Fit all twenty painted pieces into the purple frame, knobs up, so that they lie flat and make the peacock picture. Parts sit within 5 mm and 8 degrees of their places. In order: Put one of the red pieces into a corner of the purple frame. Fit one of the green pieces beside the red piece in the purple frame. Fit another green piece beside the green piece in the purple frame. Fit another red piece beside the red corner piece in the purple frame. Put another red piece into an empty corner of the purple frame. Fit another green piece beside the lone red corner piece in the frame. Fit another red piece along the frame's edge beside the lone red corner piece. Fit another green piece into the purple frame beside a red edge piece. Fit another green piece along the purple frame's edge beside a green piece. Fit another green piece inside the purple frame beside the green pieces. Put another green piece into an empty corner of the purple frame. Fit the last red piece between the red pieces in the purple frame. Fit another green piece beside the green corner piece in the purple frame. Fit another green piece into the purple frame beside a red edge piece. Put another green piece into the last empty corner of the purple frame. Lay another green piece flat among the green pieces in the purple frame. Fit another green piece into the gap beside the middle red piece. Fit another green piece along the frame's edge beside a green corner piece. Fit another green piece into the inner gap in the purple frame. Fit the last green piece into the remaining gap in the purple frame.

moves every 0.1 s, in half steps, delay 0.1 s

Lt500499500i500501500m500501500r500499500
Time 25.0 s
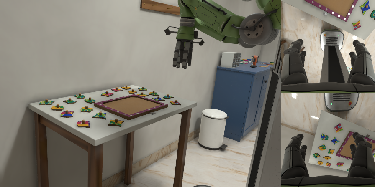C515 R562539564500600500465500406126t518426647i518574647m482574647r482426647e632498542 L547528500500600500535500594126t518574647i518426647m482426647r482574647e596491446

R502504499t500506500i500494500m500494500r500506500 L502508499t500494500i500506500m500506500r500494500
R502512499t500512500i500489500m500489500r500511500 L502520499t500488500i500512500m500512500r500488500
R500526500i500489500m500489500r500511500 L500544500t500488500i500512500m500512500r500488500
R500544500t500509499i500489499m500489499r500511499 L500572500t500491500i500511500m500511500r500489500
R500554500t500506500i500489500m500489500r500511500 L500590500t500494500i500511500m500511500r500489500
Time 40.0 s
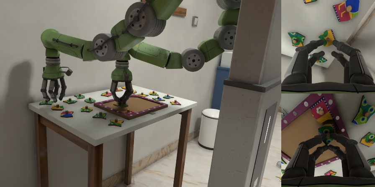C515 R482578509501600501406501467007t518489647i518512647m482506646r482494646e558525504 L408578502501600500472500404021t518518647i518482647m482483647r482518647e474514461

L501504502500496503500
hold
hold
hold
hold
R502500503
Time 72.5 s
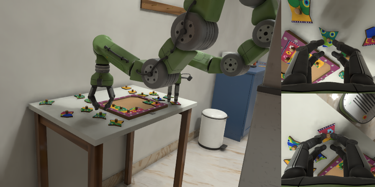C515 R548584550500600500489500401009t518489648i518513648m482512647r482488647e602526494 L463579490500600500400500501019t518518647i518482647m482482646r482518647e518530437

R490458490500508500500m500494500r500506500
R475458481500520500500t500507498i500491497m500496498r500505498
R453468466500540500500t500511496i500486495m500492495r500508495
R432482452500556500500i500486495m500491495r500509495
R413492438500572500500i500486495r500508496
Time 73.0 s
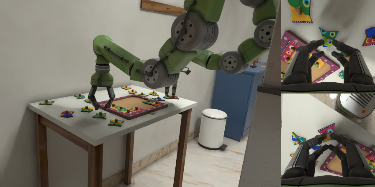C515 R543574546500600500473500404008t518489647i518513648m482506646r482494646e600524495 L463579490500600500400500501019t518518647i518482647m482482646r482518647e518530437

R404498430498580501500
R410506431498576501500
R425514440498566501500
R448524457498548501500
R469528474500530503500
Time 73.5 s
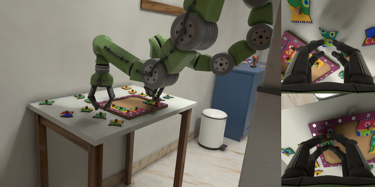C515 R520575529501600501420501440007t518490647i518513648m482506646r482494646e588526497 L463579490500600500400500501019t518518647i518482647m482482646r482518647e518530437

R487520487500514503500
R498506497
hold
hold
hold
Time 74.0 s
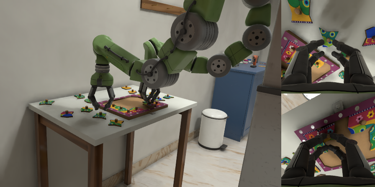C515 R515579526500600500412500452007t518490647i518513648m482506646r482494646e586528497 L463579490500600500400500501019t518518647i518482647m482482646r482518647e518530437

R502500499
hold
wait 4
R503500500500506500500 L502508499
R504500502500510500500 L501518502
R504502502500508500500 L501520502
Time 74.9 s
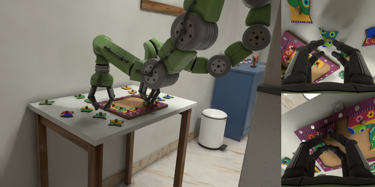C515 R515579526500600500412500453007t518490647i518513648m482506646r482494646e586528497 L463580490500600500400500501019t518518647i518482647m482482646r482518647e518530437

R504504502500506500500t500507497i500490496m500494497r500506497 L502518499t500496500i500503500m500503500r500497500
R508508501t500502499i500496499m500498499r500502499 L502512499t500494500i500506500m500505500r500495500
R511510501t500499500i500501500m500501500r500499500 Lr500495500
R510508500t500499500i500501500m500501500r500499500 L502500499t500494500i500506500m500505500r500495500
Rt500498500i500502500m500502500r500498500 Lt500499500i500501500m500505500r500495500
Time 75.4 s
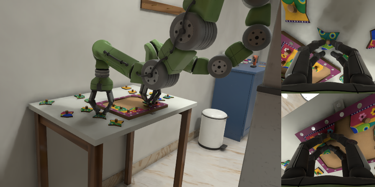C515 R517581527500600500409500458009t518489648i518513648m482507646r482493646e587529496 L463584490500600500400500501011t518513647i518486647m482486647r482514647e518531437

Rt500498500i500502500m500502500r500498500 Lm500505500r500495500
R502496499t500495499i500505499m500507500r500494500 L502496499i500501499m500505500r500495500
R502482499t500494499i500506499m500509500r500491500 L502482499m500505500r500495500
R501466502t500496499i500503499m500508500 L503466500500502500500m500505500r500495500
R500464513500504500500 L509456505500506500500t500495498i500506498m500504498r500496498
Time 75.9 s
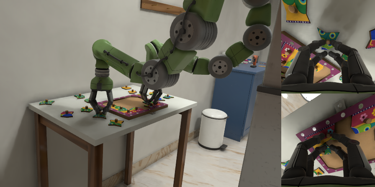C515 R517580527500600500409500457019t518484647i518518647m482512646r482488646e588528496 L463583490500600500400500501010t518513647i518486647m482492647r482508647e518531437

R498470530500512500500i500499500m500503501r500497501 L520456515500510500500t500491497i500511496m500508496r500492496
R493478562500524500500 L535468531500520500500t500491496i500512495m500508495r500491495
R489488590500534500500 L550482544500532500500i500512496m500509496
R487494612500544500500 L563492555500540500500i500513495m500508496
R485498624500550500500 L572498563500546500500i500512495
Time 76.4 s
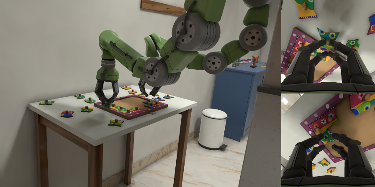C515 R516574539500600500404500473021t518482646i518519647m482518647r482482647e582525502 L470574496500600500401500516008t518511647i518487647m482494646r482506646e520529440

R486498628501552502500 L575500563500548500500
R485498626503550500500 L574498561500546500500
R486506615503546500500 L568504554502542499500
R490516597501540502500 L559514545502536499500
R492522567501530502500 L540524532502526499500
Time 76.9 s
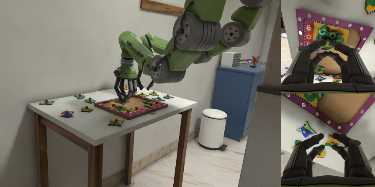C515 R511574572501600499402501518021t518482646i518519647m482518647r482482647e569517522 L489574512500600500417500555007t518511647i518488647m482494646r482506646e525528446

R495520539504518502500 L525528519502516499500
R497514515504508502500 L512518506
hold
L500498497500500500500
L500498497
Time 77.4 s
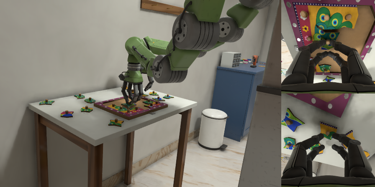C515 R510579583500600500406500533021t518482646i518519647m482518647r482482647e566513529 L495579518500600500425500566007t518511647i518488647m482494646r482506646e527528448

hold
L500500497
hold
L499500496
hold
hold
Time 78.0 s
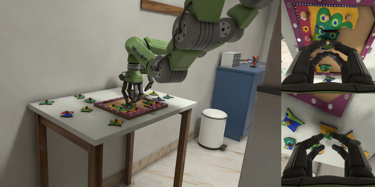C515 R510579583500600500405500533021t518482646i518519647m482518647r482482647e566513529 L495580517500600500425500566007t518511647i518488647m482494646r482506646e527528448

hold
R502508499 L500502500500498500500
R503516498 L499506498t500494498i500509497m500506497r500494497
R503520498 L498510491t500498499i500503499m500502499r500498499
R502518499t500502501i500496500m500496500r500504500 L500512484t500501500i500499500m500499500r500501500
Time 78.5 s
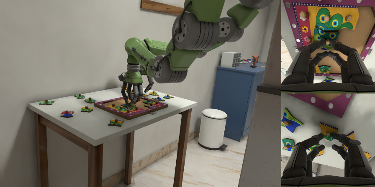C515 R510581583500600500405500533021t518482646i518519647m482518647r482482647e566513529 L495581517500600500424500565008t518511647i518488647m482494646r482506646e527528448

R503512498t500505501i500494500m500494500r500506500 L502508486t500501500i500499500m500499500r500501500
Rt500505500 Lt500502500i500498500m500498500r500502500
R500498497t500506500i500494500m500494500r500506500 L500500497t500502500i500498500m500498500r500502500
R499496498t500507500i500494500m500494500r500506500 L502496499t500506500i500495500m500493500r500507500
R500480497t500501500i500498500m500494500r500506500 L502482499m500491500r500509500
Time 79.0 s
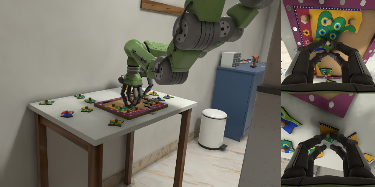C515 R510584583500600500405500533010t518487647i518513647m482512647r482488647e566514529 L495582515500600500424500565013t518514647i518485647m482491646r482508646e527529446

R502464496500498500500t500500499i500499499m500494500r500506500 L499466498500498500500t500503499i500497499r500508500
R504456492500490500500t500505498i500493497m500496498r500503498 L494462499500488500500i500499500
R508458481500476500500t500510496i500488495m500493496r500507496 L490466503500476500500m500497501
R511468466500452500500t500512496i500486495m500491495r500509495 L479478506500456500500r500502500
R517482451499430498500t500510496 L466488509500434500500t500500501
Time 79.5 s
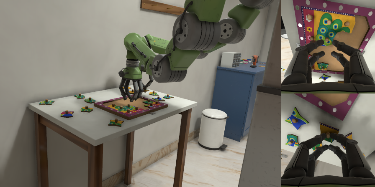C515 R511575580499600500402499520008t518489647i518513647m482506646r482493646e567514527 L493575516500600500416500555021t518518646i518482647m482483646r482517646e526528448

R520494435499414498500e525514457 L456494512500416500500e486494514
R523498426500402500500 L450498511500406500500e471490525
R525500419502396499500 L448498508500402500500
R527500418500396497500 L450498504500400500500
R530500415499394498500 L450498501500400500500
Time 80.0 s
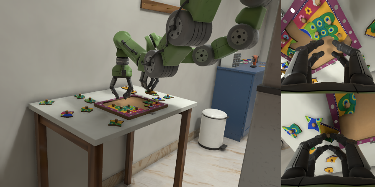C515 R517574562500600501420500440007t518490647i518513648m482506646r482494646e576520515 L480574519501600500403501477021t518518647i518482647m482482647r482518646e520525453

R532500414499394498500 L452498500500400500500
R533500410499394498500 L453498499500400503500
R536500410499396498500 L455498495500400503500
R541500409499396498500 L457498493501400502500
R542500411499396498500 L459500494500400500500
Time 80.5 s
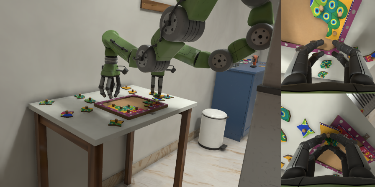C515 R526574539500600500505500400007t518490647i518513648m482506646r482494646e589523500 L467574519500600500460500408021t518518647i518482647m482482647r482518646e513521457

R546502413499394498500 L464498493500400500500
R548502416499396498500 L467498493500402500500
R547500424499406498500 L472500494501410502500
R540500435497420500500e554484475 L476498496500422503500
R528502455498442501500e539486485 L486498496500444500500
